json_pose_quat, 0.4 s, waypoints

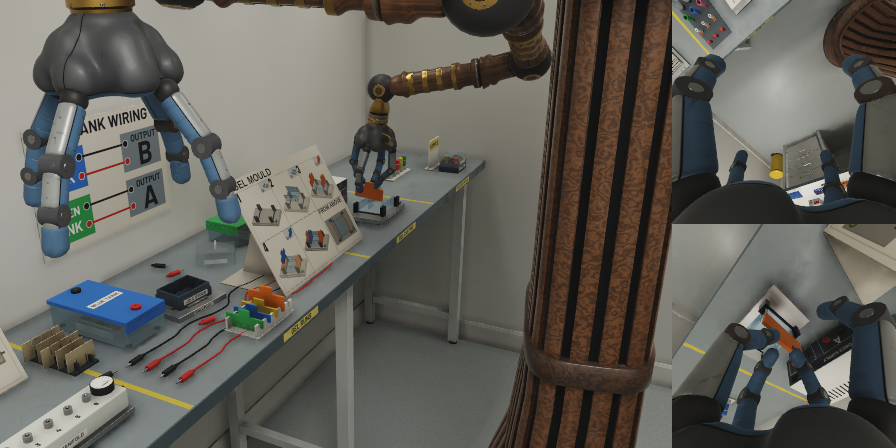R 455 -691 128, 12 -2 -99, 97 -20 12, 28, tips 0 -21 179, 73 0 179, -1 27 181, -25 0 179. L 403 632 499, 0 0 -100, 0 -100 0, 195, tips 0 110 179, 110 0 179, 0 -110 179, -110 0 179. Base. Camera 29 1175 702, 26 -90 -35, -96 -27 -2
{"right": {"position": [0.455, -0.691, 0.128], "rotation": [0.046, 0.773, 0.631, 0.039], "gripper": 0.028, "thumb": [0.000, -0.021, 0.179], "index": [0.073, 0.000, 0.179], "middle": [-0.001, 0.027, 0.181], "ring": [-0.025, 0.000, 0.179]}, "left": {"position": [0.403, 0.632, 0.499], "rotation": [0.001, -1.000, 0.000, 0.001], "gripper": 0.195, "thumb": [0.000, 0.110, 0.179], "index": [0.110, 0.000, 0.179], "middle": [0.000, -0.110, 0.179], "ring": [-0.110, 0.000, 0.179]}, "base": [0.000, 0.000, 0.000]}

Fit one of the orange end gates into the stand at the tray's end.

{"right": {"position": [0.453, -0.689, 0.116], "rotation": [0.063, 0.768, 0.636, 0.050], "gripper": 0.014, "thumb": [0.000, -0.018, 0.177], "index": [0.072, 0.000, 0.178], "middle": [-0.001, 0.022, 0.179], "ring": [-0.024, 0.000, 0.179]}, "left": {"position": [0.403, 0.631, 0.499]}}
